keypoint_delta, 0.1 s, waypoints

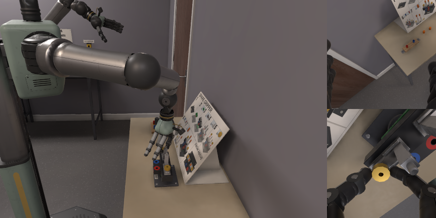R 23 552 807, -2 100 -3, -60 -4 -80, 23, tips 0 -22 145, 23 102 130, 0 19 147, -23 99 133. L -296 130 1353, 80 57 -20, -47 38 -80, 126, tips 0 76 145, 23 -74 147, 0 -74 147, -23 -74 147. Camera 657, 1 41 91, 100 -3 0

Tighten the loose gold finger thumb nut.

R499500500490500486511501513t500507498i500497502m500490496r500501498 L500500500
